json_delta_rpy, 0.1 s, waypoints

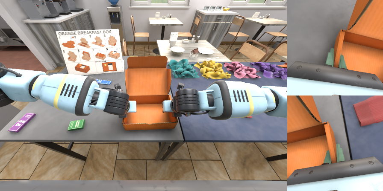R 501 -140 22, 45 2 -89, 3 -100 0, 9. L 498 91 26, 48 2 -88, 3 -100 0, 9. Base. Head 0 48. Camera 208 0 456, 67 0 -74, 0 -100 0

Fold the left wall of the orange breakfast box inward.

{"right": {"position": {"x": 2.4, "y": 0.3, "z": -2.5}, "rotation": {"roll": 0.1, "pitch": -0.9, "yaw": -0.1}, "grip": 0.07}, "left": {"position": {"x": 0.2, "y": 1.1, "z": -21.6}, "rotation": {"roll": -0.1, "pitch": 0.8, "yaw": -0.4}, "grip": 0.07}, "base": {"forward": 0.0, "left": -0.1, "turn_left": 0.0}, "head": {"pan": 0.1, "tilt": -0.1}}
